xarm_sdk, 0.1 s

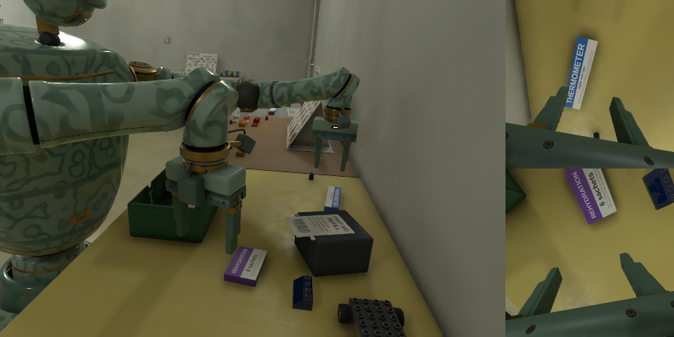R 580 -61 894, -3 6 -100, 100 5 -2, 80. L 621 427 886, -1 -1 -100, -96 -27 1, 57. Base. Camera 869 -440 1176, -46 82 -33, 86 50 5
right.set_servo_cartesian([580.3, -60.6, 893.6, -178.7, -3.3, 92.6])
right.set_gripper_position(619)
left.set_servo_cartesian([620.8, 427.3, 886.3, 179.5, -0.4, -74.6])
left.set_gripper_position(441)
base.move(0.0, 0.0, 0.0)

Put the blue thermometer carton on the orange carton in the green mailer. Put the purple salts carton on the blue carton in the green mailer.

right.set_servo_cartesian([603.7, -7.7, 891.3, -179.8, -4.1, 98.9])
left.set_servo_cartesian([635.3, 431.8, 872.4, 179.7, 0.1, -75.4])
base.move(0.2, -0.1, 0.0)
